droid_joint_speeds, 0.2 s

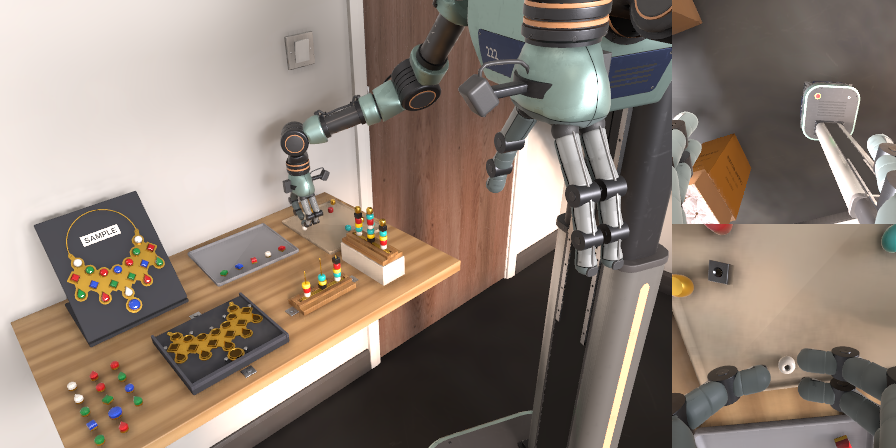R joints 0 38 69 39 -74 -118, 384 -520 25, -1 0 -100, -26 97 0, 18, tips 0 -18 129, 12 17 131, -12 17 131. L joints 16 99 128 -73 97 -52, 349 384 496, 0 0 -100, 0 -100 0, 126, tips 0 75 145, 12 -74 147, -12 -74 147. Torso joints 896. Base. Camera 630 745 739, -22 -84 -49, -95 29 -8

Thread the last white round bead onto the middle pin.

[0.04, -0.08, -0.15, -0.06, 0.09, -0.07, 0.85, 0.000, 0.000, 0.000, 0.000, 0.000, 0.000, 0.000, 0.000, 0.000, 0.01, -0.02, 0.00, -0.01, 0.02, 0.00, 0.00, 0.000, 0.000, 0.000, 0.000, 0.000, 0.000, 0.000, 0.000, 0.000, 0.000, 0.000, 0.000, 0.00]
